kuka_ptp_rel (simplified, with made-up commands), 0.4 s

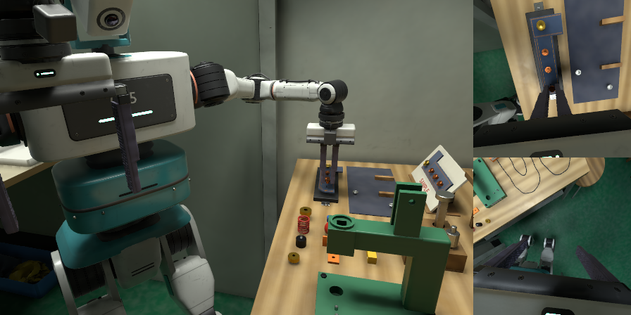R joints 124 38 -91 112 -57 98 -104, 349 -133 306, 0 0 -100, 0 -100 0, 128. L joints 111 126 -109 121 79 -94 -56, 194 541 62, 0 0 -100, 79 61 0, 16. Torso joints 322. Base. Camera 745 -165 485, -77 53 -37, 58 81 -5

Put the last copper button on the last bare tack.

L: PTP_REL {A1 -0.67, A2 0.69, A3 -1.85, A4 -0.36, A5 -1.14, A6 2.31, A7 -0.68}
L: GRIP(10.8)
